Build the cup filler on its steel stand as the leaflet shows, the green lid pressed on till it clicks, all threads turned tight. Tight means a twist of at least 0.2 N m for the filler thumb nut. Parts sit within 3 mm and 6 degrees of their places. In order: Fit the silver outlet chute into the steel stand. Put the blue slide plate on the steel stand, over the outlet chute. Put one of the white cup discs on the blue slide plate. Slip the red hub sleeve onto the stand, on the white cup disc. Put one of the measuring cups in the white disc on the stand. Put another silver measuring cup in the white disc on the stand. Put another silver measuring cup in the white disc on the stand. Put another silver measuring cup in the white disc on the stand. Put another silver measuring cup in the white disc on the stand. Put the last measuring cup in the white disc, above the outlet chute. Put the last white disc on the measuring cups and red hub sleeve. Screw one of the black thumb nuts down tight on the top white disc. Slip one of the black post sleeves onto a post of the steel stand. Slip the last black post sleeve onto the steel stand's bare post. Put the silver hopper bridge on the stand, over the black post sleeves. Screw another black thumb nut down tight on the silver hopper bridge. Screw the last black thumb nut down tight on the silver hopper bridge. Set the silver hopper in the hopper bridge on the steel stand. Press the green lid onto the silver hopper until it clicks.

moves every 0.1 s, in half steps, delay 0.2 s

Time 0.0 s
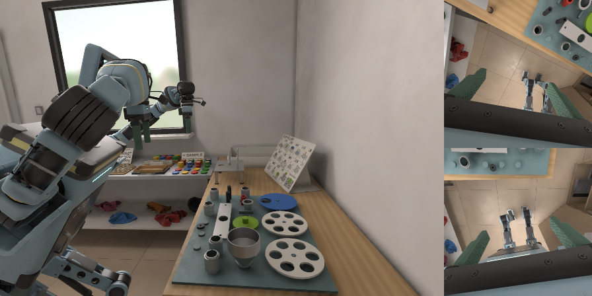C513 R430535423500600500512500401110e430508351 L451541533500600499512499401110e389520562

hold
R518500481
R546500453
R564500434
R570500428
R569500431
R568500432e494520461
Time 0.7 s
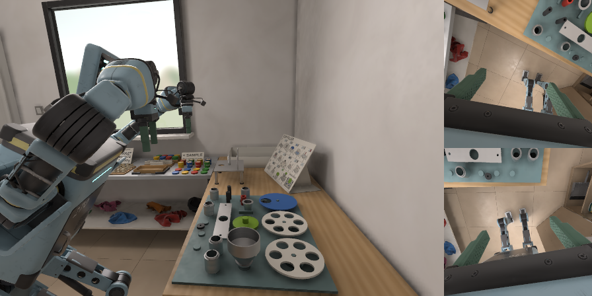C513 R441535413500600500512500401110e431512345 L451541533500600499512499401110e389520562

R567500430e486510464
R568500429e481502467
R569500431e483500473
R568500432e484498479
R568500432e487498484
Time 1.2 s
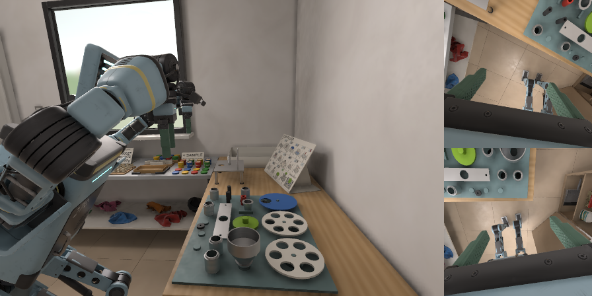C513 R458535396500600500512500401110e429517335 L451541533500600499512499401110e389520562

R568500432e492496491
R569500431e496496498
R569500431e501498504
R568500432e505498511
R568500432e510496520
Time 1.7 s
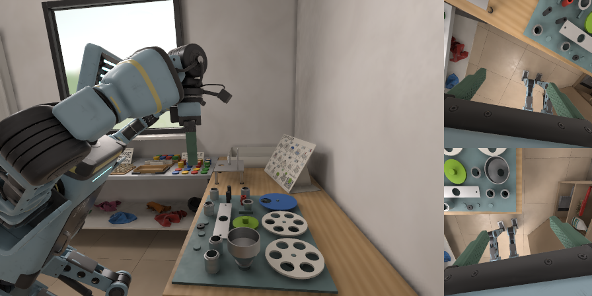C513 R478535375500600500512500401110e426516331 L451541533500600499512499401110e389520562

R551500450
R525500479
hold
R499498503
R498498501499500498500
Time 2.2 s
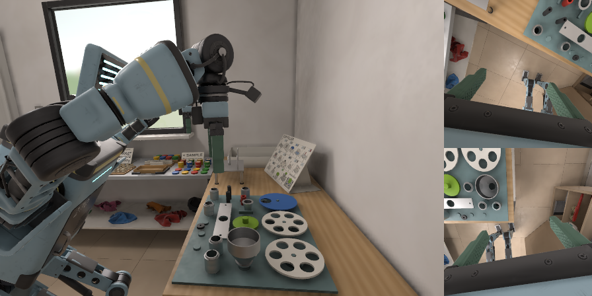C513 R491535362500600500512500401110e429516335 L451541533500600499512499401110e389520562

R500500500
R501498502 L500498500
R501490502e498488501 L500490500e500492500
R498474501e497474502 L497474499e497476499
R497458499e495460503 L497458499e495460496
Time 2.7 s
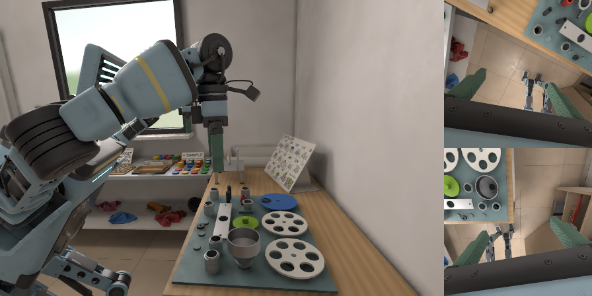C513 R491535363500600500512500401110e428516335 L451540533500600499512499401110e389520562

R497448499e494452509 L497448499e496454493
R500440500501500497500e494450513 L500442500501500497500e499450491
R500450500e498456511 L501450502e497456492
R500462500500500500500e497464507 L500462500500500500500e499464496
R500466500e499464506 L500466500e501464497
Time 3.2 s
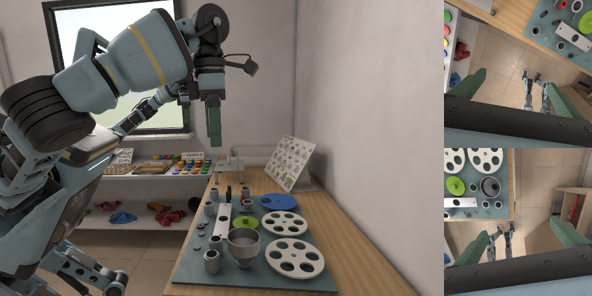C513 R490521363502600500512500401110e427505337 L451527533501600500512499401110e388510561

R501462502e497460507 L502462499e498460497
R500462500e498460508 L502460499e499460496
R502472499e499466506 L501470502e499466498
R503488501499500503500e500474500 L503486501e498474501
R504500502 L503500501499500503500
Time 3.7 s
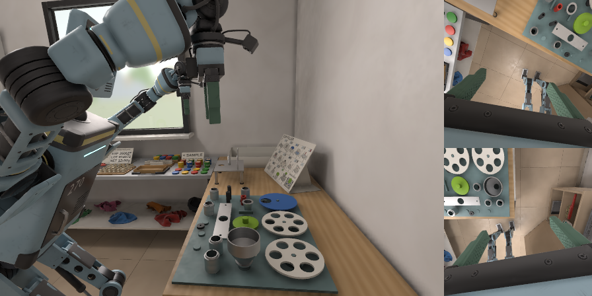C513 R490511363501600500512500401110e426494339 L451517532501600500512500401110e388499559

R503502501500500500500
hold
hold
hold
B503501497
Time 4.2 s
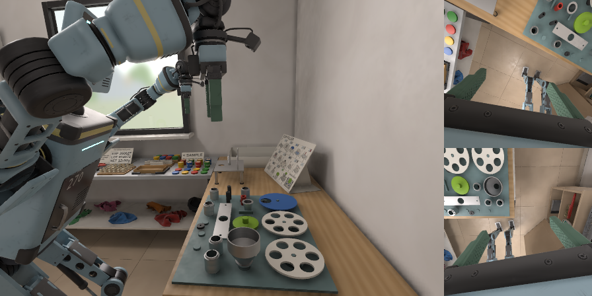C513 R491511363500600500512500401110e427491339 L451517533499600499512499401110e388496560

B513503489
B526506478
L510504501500500500500 B539509467
R511506502 B549511458
B556512452
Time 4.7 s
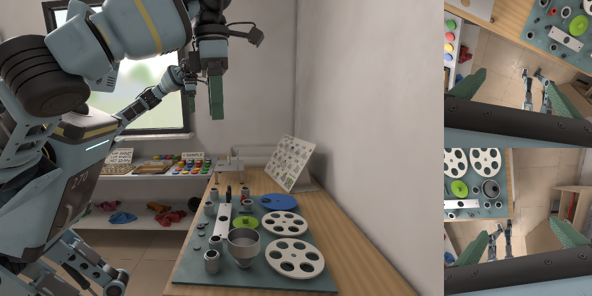C513 R492510359501600500509500400110e428491338 L458516531500600499509499400110e397496560

B560513449
B559512449
B555511452
L497498499 B548510458
B538509467
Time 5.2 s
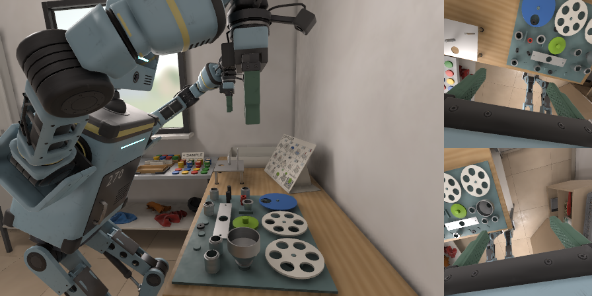C513 R509511340500600500489500401110e440491332 L509517515499600499489499401110e448496556

B526506478
B512503489
hold
hold
hold
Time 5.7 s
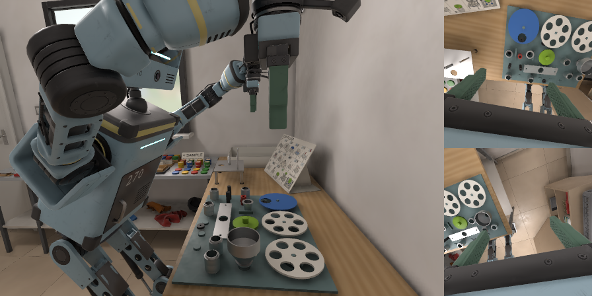C513 R515511330500600500480500402110e446491328 L532517504499600500480499402110e479496549

hold
hold
hold
hold
hold
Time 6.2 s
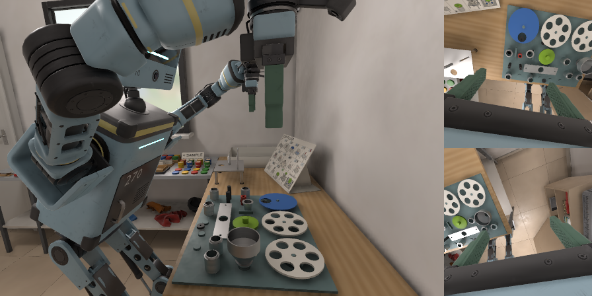C513 R514511330500600500480500402110e445491328 L530516504500600500480499402110e479496549

hold
L498532494
L494564487500500500491
L492588481500498500500
L491600479500498500482e503538522
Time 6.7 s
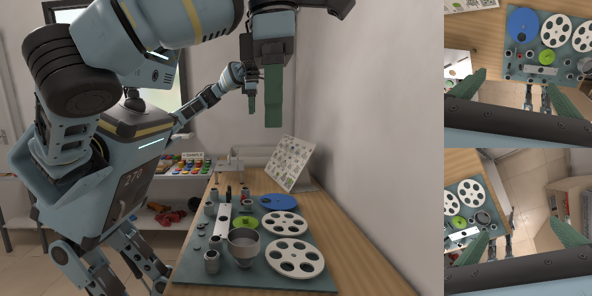C513 R514511330500600500480500402110e446491328 L530521503500600500480500402110e479497550

L490608478500498500500e501536521
L490608478500498500490e504538517
L490608478e507536510
L492606477498498501490
L490606478
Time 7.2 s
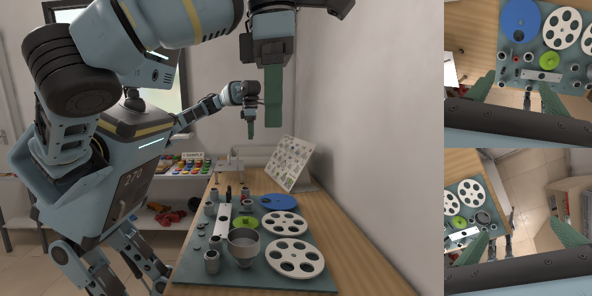C513 R514511330500600500480500402110e446491328 L527549497500600500482500402079e480507556

L490606478499498498497
L490606478e512532497
L492606477500498500500e514530493
L490606478e518536488
L490608478e520540482
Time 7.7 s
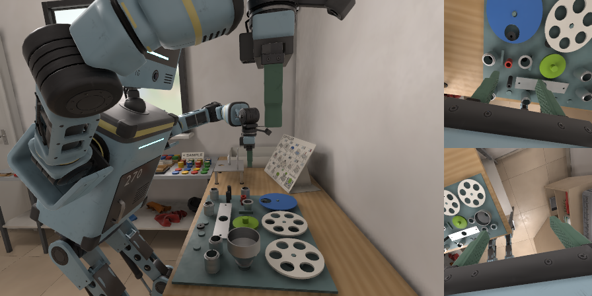C513 R514510330500600500480500402110e446491328 L524578491500600500484500401066e483517556

L490608478e520542482
L493604478497498499500e518540481
L494592483
L496572486
L497542492
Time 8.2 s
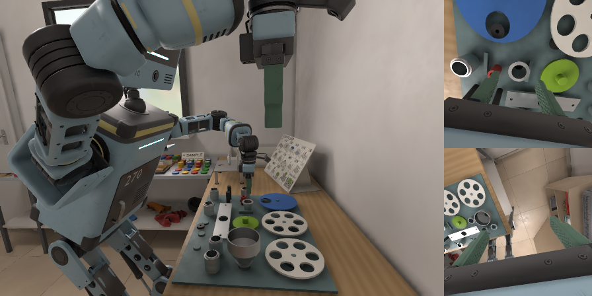C513 R514511330500600500480500402110e446491328 L522605485499600500485500401066e489528551

hold
hold
hold
L494506506500498500500
L491512508
L492514505
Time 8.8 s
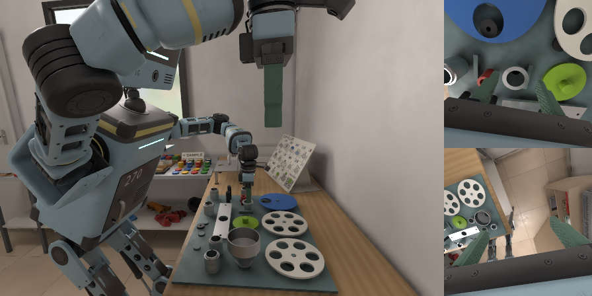C513 R514510330500600500480500402110e446491328 L521615483500600499485499401066e490533549

L497514502
L500514500
L502514499
L500508500
hold
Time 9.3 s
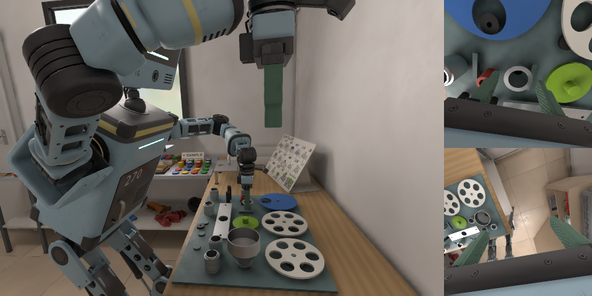C513 R514511330500600500480500402110e446491328 L520618485500600499486499401066e490534550

hold
L500500500502500499474
hold
hold
hold
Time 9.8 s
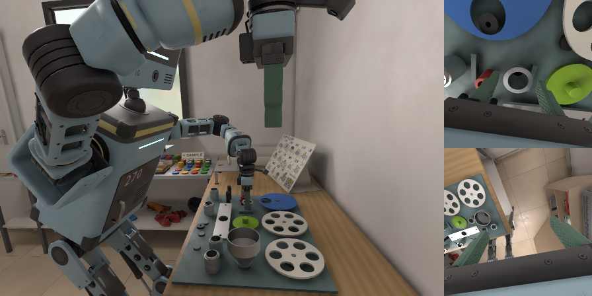C513 R514511330500600500480500402110e446491328 L520620485500600500486500401066e490535549

hold
hold
L500480500
L499456503
L496436519500496500500e481466526
L489426541500492500500
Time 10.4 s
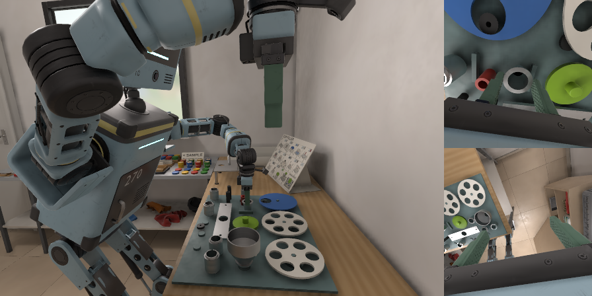C513 R514511330500600500480500402110e446491328 L520618485500600500486500401051e490534549

L485430565500488500500
L480442582501486502500
L478454591499484503500
L479464595500482500500
L476474599500480500500
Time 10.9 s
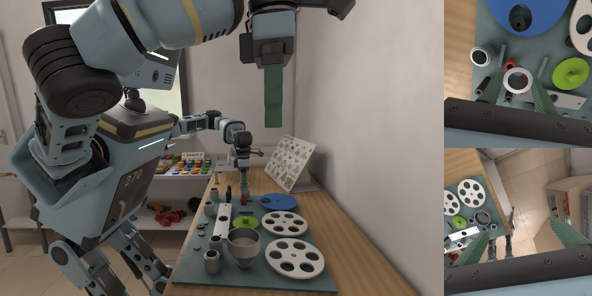C513 R514511330500600500480500402110e446491328 L517600498500600500494500400051e479528563

L476480599501480502500
L477488601501480502500
L477494601500482500500
L476496602500482500500
L476496602503480501500
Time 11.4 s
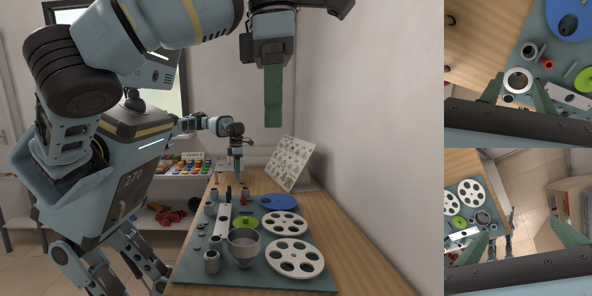C513 R514511330500600500480500402110e446491328 L510593525500600500512500401051e456531579

L476496602503480501500
L477496604500482500500e425524513
L476496602500482500500e434524509
L477498601500480500500e441524505
L478498602500480500500e447518503
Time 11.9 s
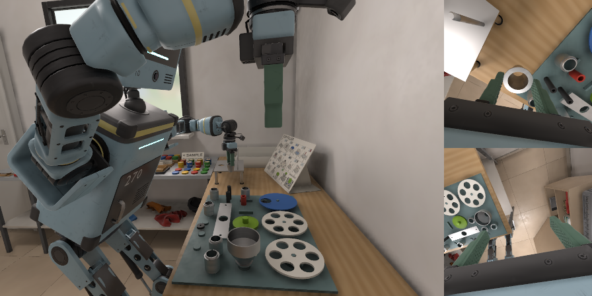C513 R514511330500600500480500402110e446491328 L503592553500600500530500405051e433538586

L477500601500480500500e455516501
L476500602503480501500e460512500
L477502604503480501500e468508499
L476508602500482500500e480508499
L478514598500482500500e484510498
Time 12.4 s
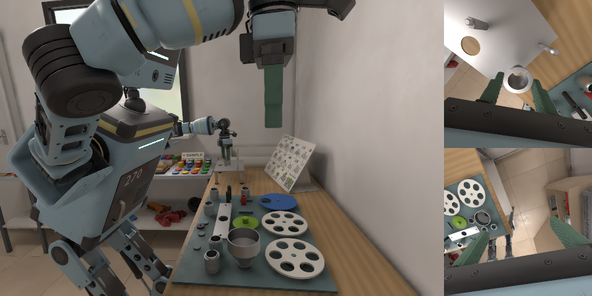C513 R514511330500600500480500402110e446491328 L495592581500600500547500412051e419543586

L481524581502484499500
L487526561502488499500
L493516533
L499506510
hold
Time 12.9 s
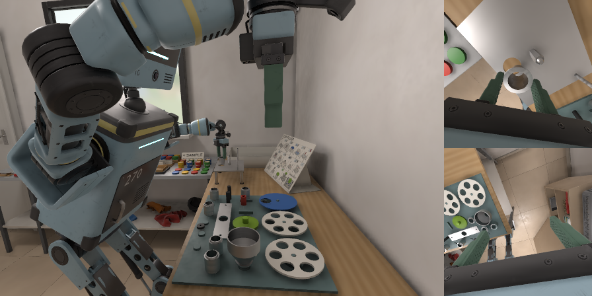C513 R514511330500600500480500402110e446491328 L490596603500600500559500420051e415544586

hold
hold
hold
L496500501501500502500
L492502503
L493504504
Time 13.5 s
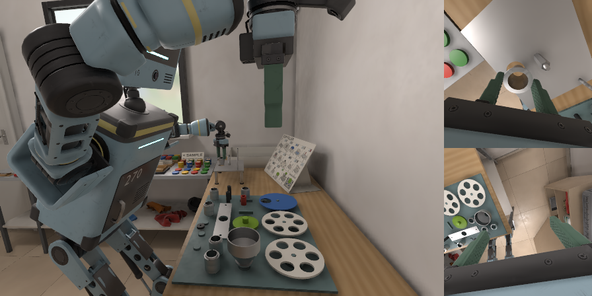C513 R514511330500600500480500402110e446491328 L489597606500600500560500420051e415544586

L497506502
L500508500
L500508500
L500508500
L500510500
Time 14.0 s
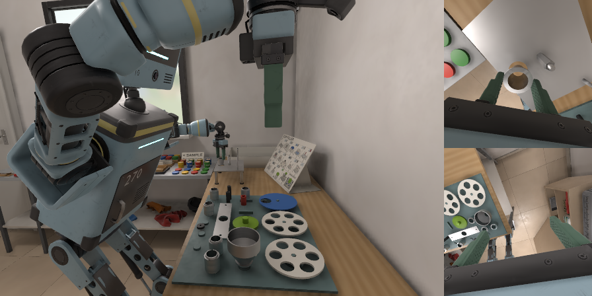C513 R514510330500600500480500402110e446491328 L488598606499600501560501420051e414544586

L500518500
L500524500
L500528500e499510498
L500528500e499510498
L500520500
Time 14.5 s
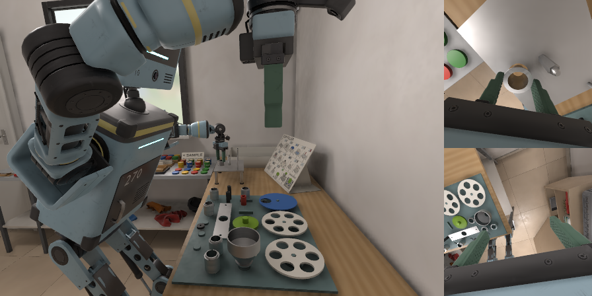C513 R514511330500600500480500402110e446491328 L488602606499600501560501420051e414544586

L500512500
L500508500
L500508500
L500508500
L500508500
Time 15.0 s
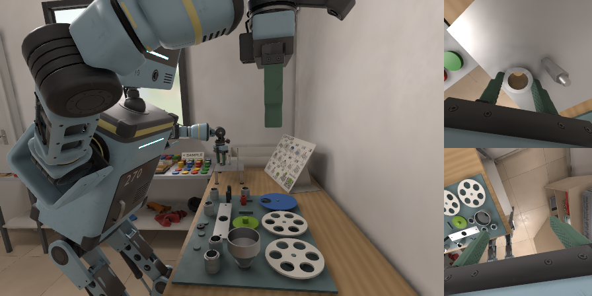C513 R514511330500600500480500402110e446491328 L488608606499600501560501420051e414545586

hold
hold
L500502500500500500510
hold
hold
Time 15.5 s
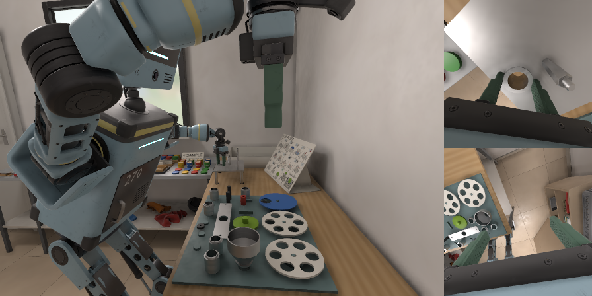C513 R514511330500600500480500402110e446491328 L488609606499600501560501420051e415545586

hold
L500496500
L501472497
L503446491
L513428472e506496501
L524422453e517498501
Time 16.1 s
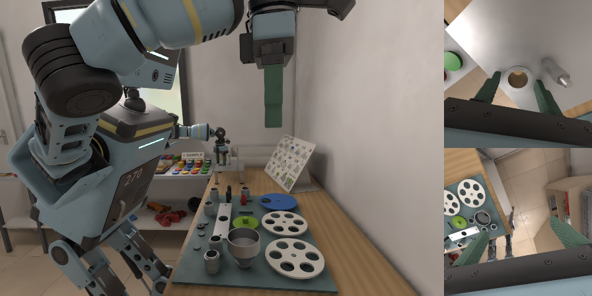C513 R514511330500600500480500402110e446491328 L488607606499600501560501420061e414545586

L535426437
L538438427500500500508
L537442425
L538442427500498500513
L541468421
